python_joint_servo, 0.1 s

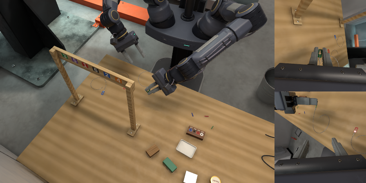R joints 22 30 28 95 6 49 -22, 510 -120 196, 13 62 -78, 36 -76 -54, 64. L joints 8 55 29 75 -7 35 -5, 632 -6 143, 27 -64 -72, -31 -76 57, 11. Torso joints 499. Camera 1157 190 979, -50 -24 -83, -40 92 -3
right.servo_j([0.384, 0.518, 0.491, 1.665, 0.103, 0.860, -0.376])
right.gripper.move(0.064)
left.servo_j([0.138, 0.952, 0.511, 1.306, -0.128, 0.617, -0.082])
left.gripper.move(0.011)
torso.move(0.499)

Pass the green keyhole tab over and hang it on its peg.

right.servo_j([0.482, 0.556, 0.580, 1.649, 0.203, 0.877, -0.524])
right.gripper.move(0.057)
left.servo_j([0.267, 0.973, 0.676, 1.351, -0.070, 0.619, -0.245])
left.gripper.move(0.000)
